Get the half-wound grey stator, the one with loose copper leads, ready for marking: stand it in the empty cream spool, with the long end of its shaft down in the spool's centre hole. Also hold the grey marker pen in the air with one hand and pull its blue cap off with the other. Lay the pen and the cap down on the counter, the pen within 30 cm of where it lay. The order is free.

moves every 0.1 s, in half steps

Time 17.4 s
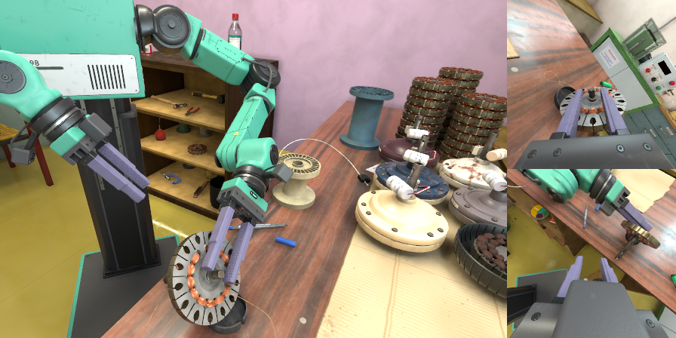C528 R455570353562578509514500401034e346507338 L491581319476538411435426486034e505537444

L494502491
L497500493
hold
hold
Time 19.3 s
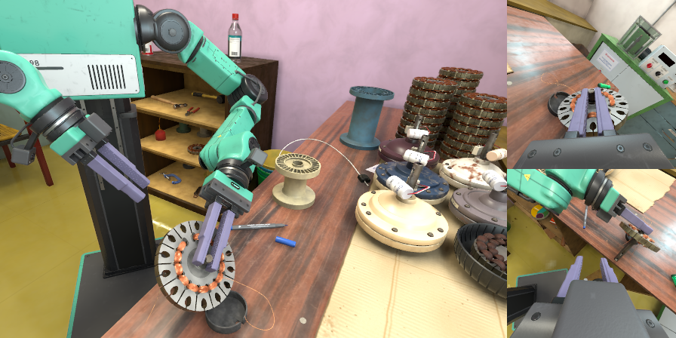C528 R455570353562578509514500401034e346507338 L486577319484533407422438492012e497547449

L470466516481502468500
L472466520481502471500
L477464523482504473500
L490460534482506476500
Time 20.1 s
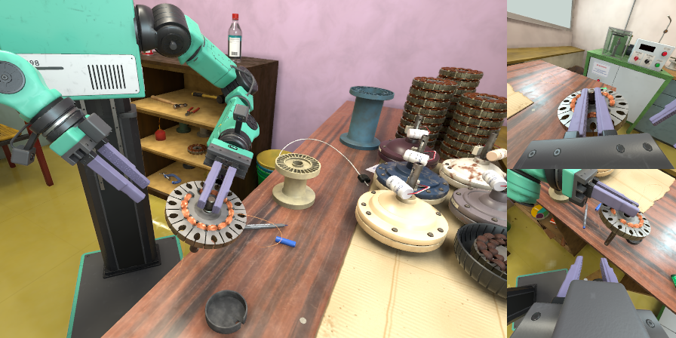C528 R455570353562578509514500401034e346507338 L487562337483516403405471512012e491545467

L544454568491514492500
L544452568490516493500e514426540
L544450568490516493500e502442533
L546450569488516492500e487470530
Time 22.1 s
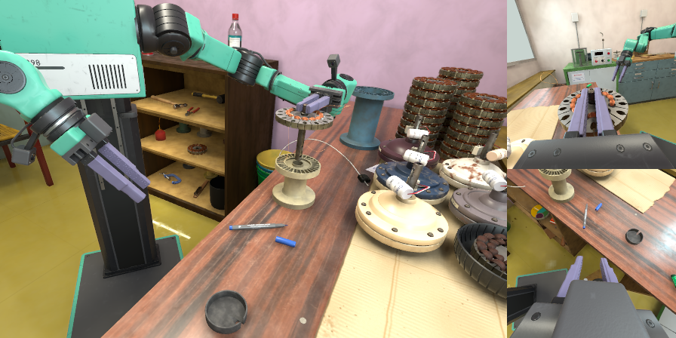C528 R455570353562578509514500401034e346507338 L529542399443504418418500557012e494533473

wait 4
L494492501
hold
L494492501
hold
hold
L496496502
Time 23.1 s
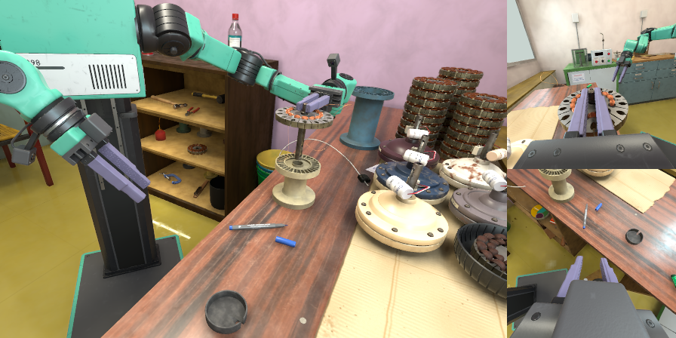C528 R455570353562578509514500401034e346507338 L529541399443504418418500557012e494533473

L496498502
L496504502
L497510501
L497520501
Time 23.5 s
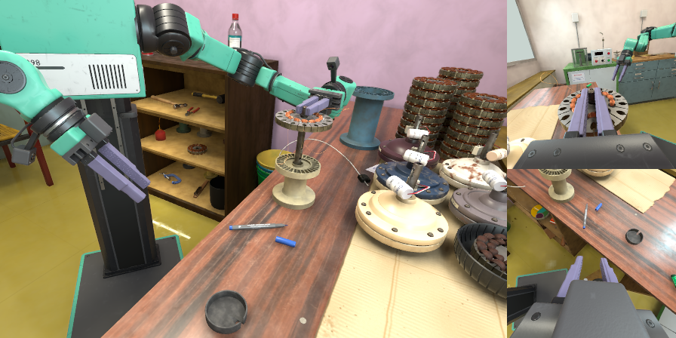C528 R455570353562578509514500401034e346507338 L529543399443503418418500557012e494533473

L494532501
L494544501
L496550502
L496548502501500498500
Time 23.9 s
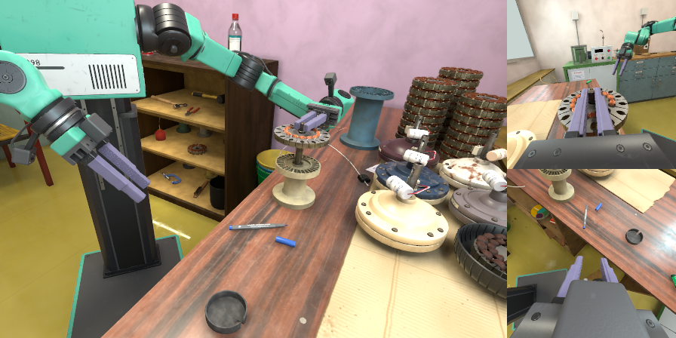C528 R455570353562578509514500401034e346507338 L529552399443503418418500557012e495536470

L494542501e506504487
L496526499
L496514502
hold
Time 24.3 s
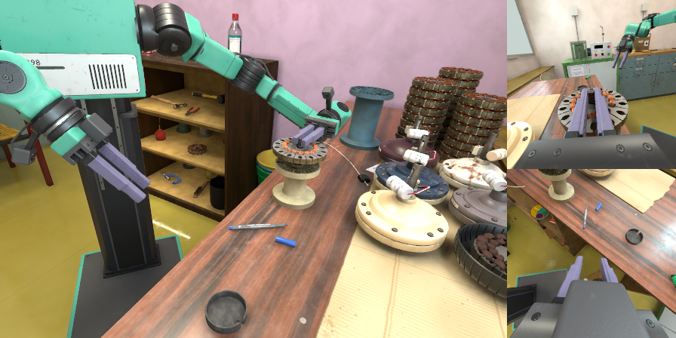C528 R455570353562578509514500401034e346507338 L529562399443504418418500557012e496537468

hold
hold
hold
L497494501
L497496501
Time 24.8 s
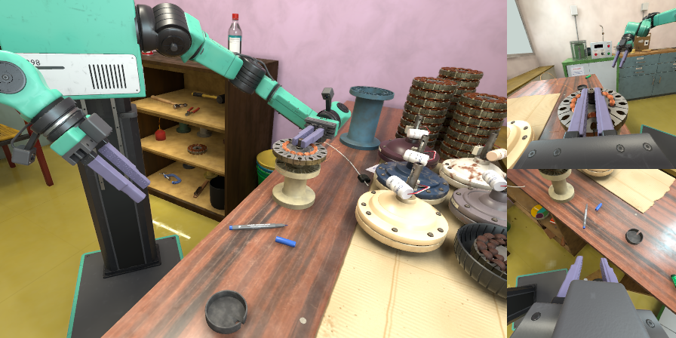C528 R455570353562578509514500401034e346507338 L529562399443505418418500557012e496537468

L497498501
L496502502
L494504501
L494506501
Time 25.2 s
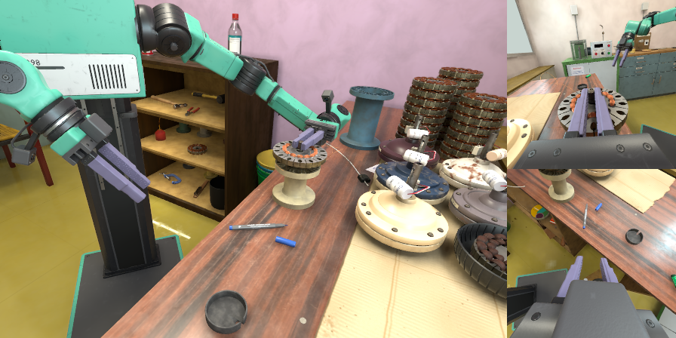C528 R455570353562578509514500401034e346507338 L529564399443504418418500557012e496537467

L496506502
L496506502
L494504501
hold
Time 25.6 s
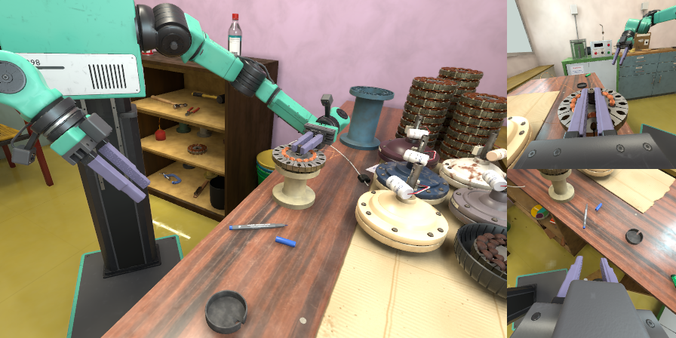C528 R455570353562578509514500401034e346507338 L529566399443504418418500557012e496538466

L497498501
L497500501498500499528
hold
hold
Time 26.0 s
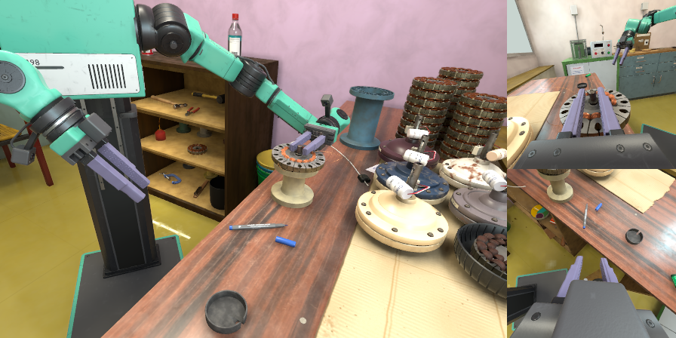C528 R455570353562578509514500401034e346507338 L529566399443504418418500557038e497538465

hold
hold
hold
hold
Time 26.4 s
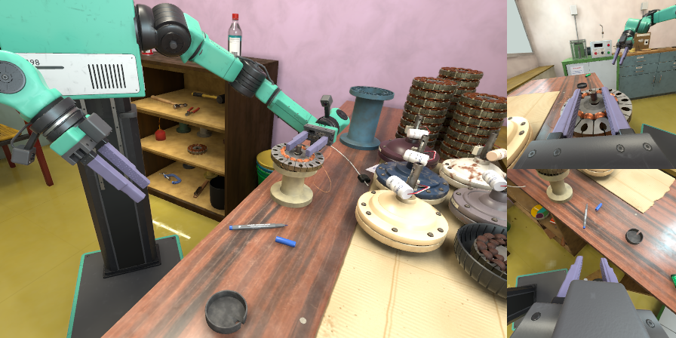C528 R455570353562578509514500401034e346507338 L529566399443504418418500557040e497539465

hold
hold
hold
hold
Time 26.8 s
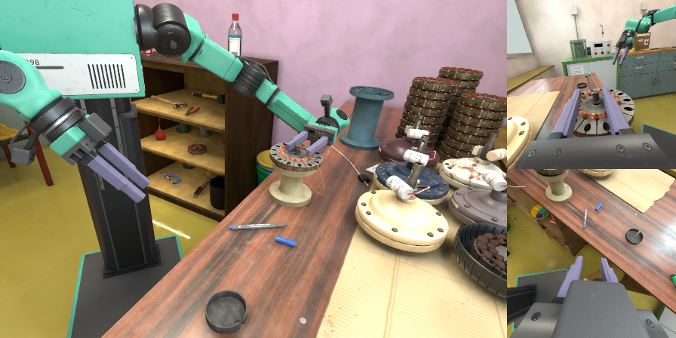C528 R455570353562578509514500401034e346507338 L529566399443504418418501557040e497539465

hold
hold
hold
hold
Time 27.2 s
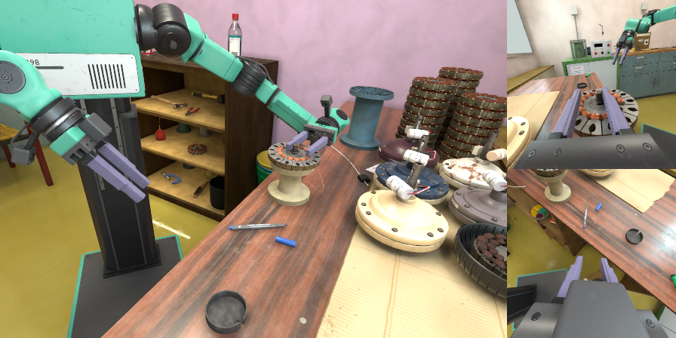C528 R455570353562578509514500401034e346507338 L529566399443504418418500557040e497539465

L497498501
hold
hold
hold
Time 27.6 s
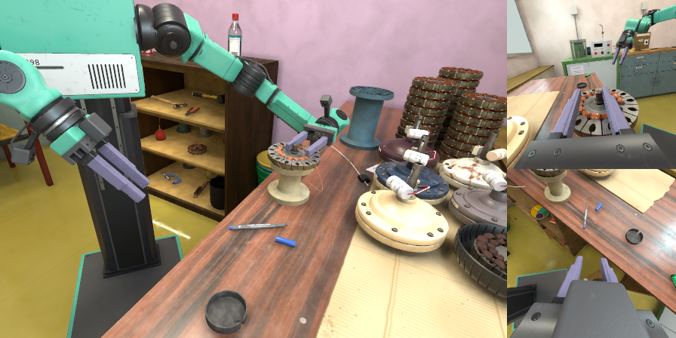C528 R455570353562578509514500401034e346507338 L529566399443504418418500557040e497539465

hold
hold
hold
L489498505
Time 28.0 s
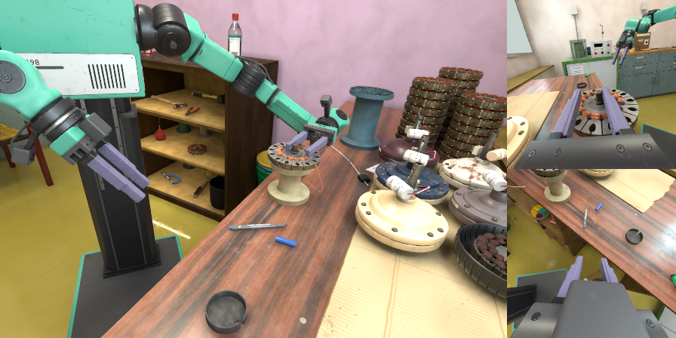C528 R455570353562578509514500401034e346507338 L529566399443504418418500557040e497539465

L480498513
L473498516
L473498516
L482498512
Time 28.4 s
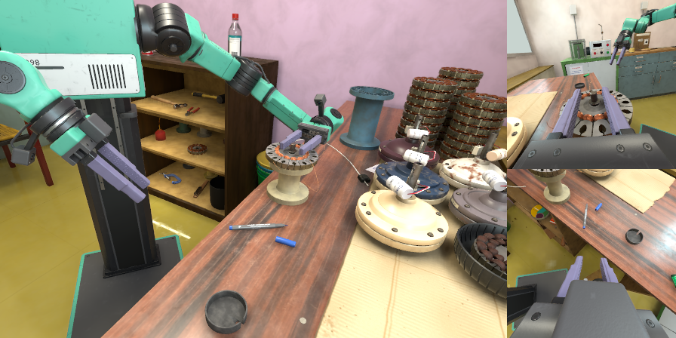C528 R455570353562578509514500401034e346507338 L525566401443504418418501557040e493538470

hold
L497498501
L498500499500500500460
hold
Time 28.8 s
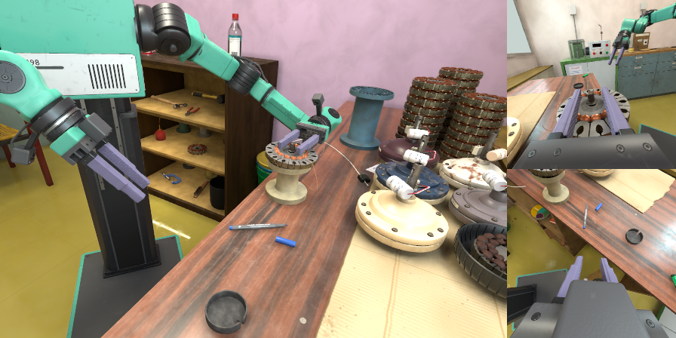C528 R455570353562578509514500401034e346507338 L524566402443504418418500557040e493538471

hold
hold
hold
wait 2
L497496501
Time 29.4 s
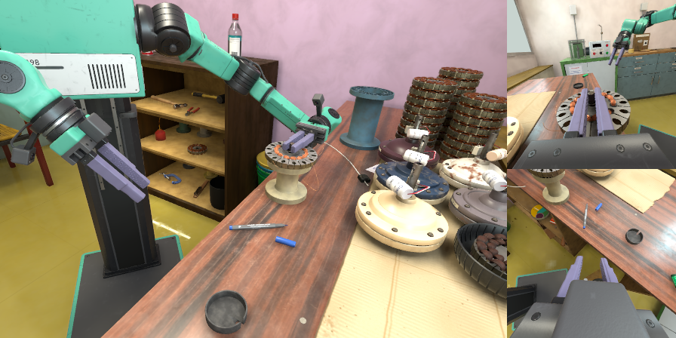C528 R455570353562578509514500401034e346507338 L524566402443504418418499557012e493538471

L497492501
L500488500
L502486497
L504484493
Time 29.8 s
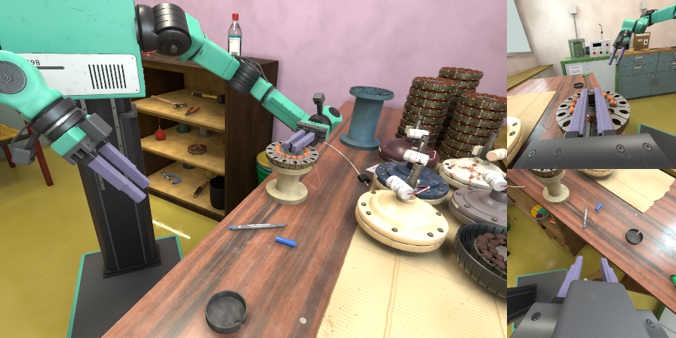C528 R455570353562578509514500401034e346507338 L524566401443505418418500557012e493538471

L507486490
L509490487
L511490488
L509494489
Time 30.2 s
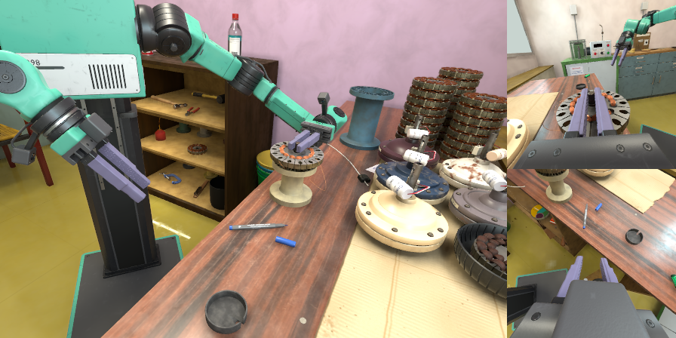C528 R455570353562578509514500401034e346507338 L527565399443504418418500557012e495538468

L506498492
L501500496
L497502501
L496502502
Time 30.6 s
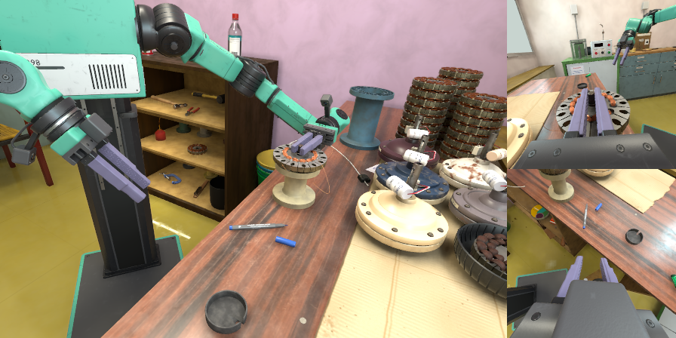C528 R455570353562578509514500401034e346507338 L528566397443504418418500557012e496538466

L496500502
hold
L494502501500500500528
hold
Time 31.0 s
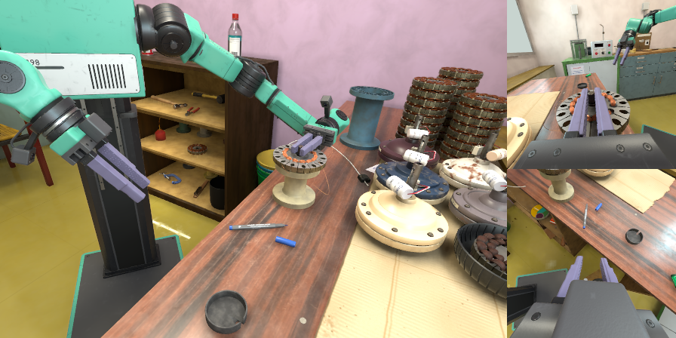C528 R455570353562578509514500401034e346507338 L528566397443504418418500557012e496539465

hold
hold
hold
hold
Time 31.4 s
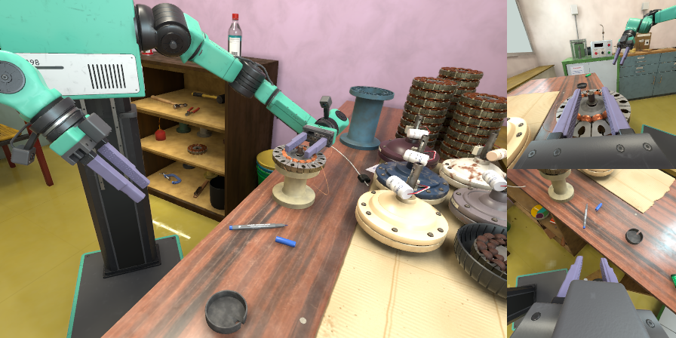C528 R455570353562578509514500401034e346507338 L528567397443504418418500557040e496539465

hold
hold
L499500502
hold
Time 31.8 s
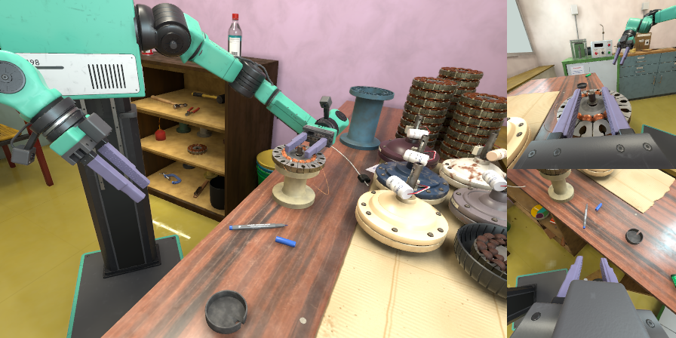C528 R455570353562578509514500401034e346507338 L528567397443504418418500557040e496539465

hold
hold
hold
hold
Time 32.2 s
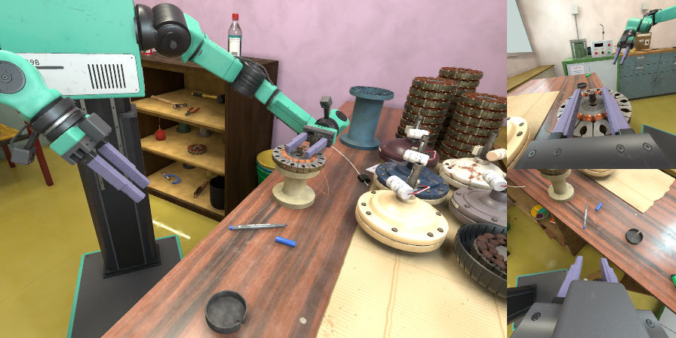C528 R455570353562578509514500401034e346507338 L528567397443504418418500557040e496539465

hold
hold
hold
hold
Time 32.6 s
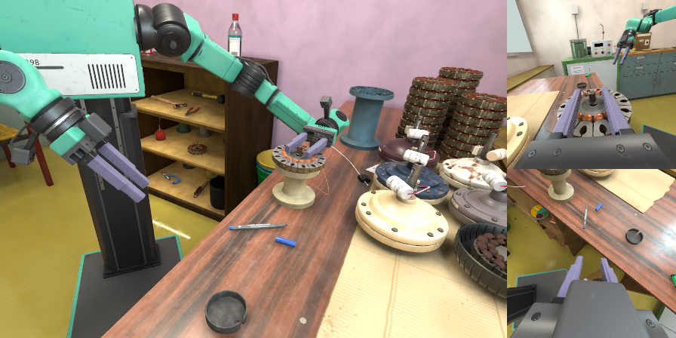C528 R455570353562578509514500401034e346507338 L528567397443504418418500557040e496539465

hold
hold
hold
hold
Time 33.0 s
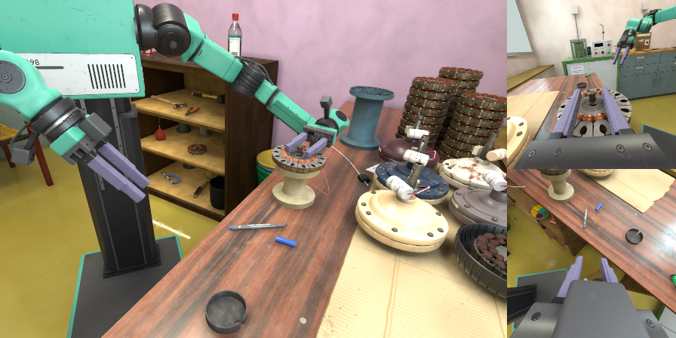C528 R455570353562578509514500401034e346507338 L528567398443504418418500557040e496539465

hold
hold
hold
L499494504
